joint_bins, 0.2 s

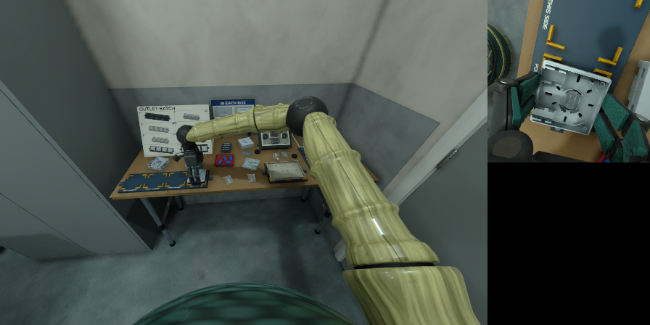R joints 103 1 66 80 109 69 -21, 747 230 842, -1 1 -100, 100 6 -1, 85. Torso joints 577. Base. Camera 135 -2 1435, 76 -2 -65, -2 -100 0

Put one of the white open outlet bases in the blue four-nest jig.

126 127 127 127 127 126 128 172 128 128 128 128
